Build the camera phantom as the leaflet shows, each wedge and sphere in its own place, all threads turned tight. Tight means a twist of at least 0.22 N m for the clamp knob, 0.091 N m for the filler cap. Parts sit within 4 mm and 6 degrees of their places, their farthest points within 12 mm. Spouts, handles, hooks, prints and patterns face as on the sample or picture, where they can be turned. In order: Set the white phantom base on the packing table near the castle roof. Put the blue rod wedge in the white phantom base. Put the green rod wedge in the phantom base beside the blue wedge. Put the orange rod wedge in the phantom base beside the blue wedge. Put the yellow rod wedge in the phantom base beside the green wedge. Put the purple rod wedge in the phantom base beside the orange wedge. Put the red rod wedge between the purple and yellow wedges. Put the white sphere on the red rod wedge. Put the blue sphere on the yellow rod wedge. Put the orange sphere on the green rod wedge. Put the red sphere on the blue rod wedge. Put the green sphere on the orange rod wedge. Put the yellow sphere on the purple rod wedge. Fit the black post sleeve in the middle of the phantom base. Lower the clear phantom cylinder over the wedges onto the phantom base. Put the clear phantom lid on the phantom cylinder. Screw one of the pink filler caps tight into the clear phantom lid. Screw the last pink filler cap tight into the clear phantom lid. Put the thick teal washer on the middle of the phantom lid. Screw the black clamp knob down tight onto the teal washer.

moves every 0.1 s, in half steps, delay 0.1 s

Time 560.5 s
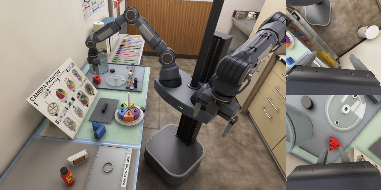C539 R420666516500600500556500417038e487567526 L566615350500600500564500423110e623543402

hold
R503500500
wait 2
R503498500
hold
R504498498
hold
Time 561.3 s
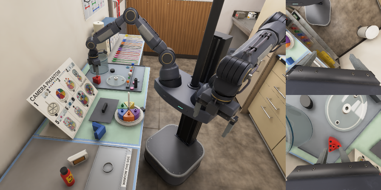C539 R420667516500600500556500417038e487568526 L566615350500600500564500423110e623543402

hold
hold
R502506501500500500489
R503516500
R504528501498498499500
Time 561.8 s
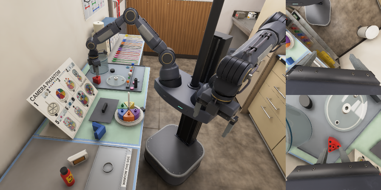C539 R420669516500600500556500417038e486568526 L566615350500600500564500423110e623543402

R504536501
R503532500
R502522501
R502510501
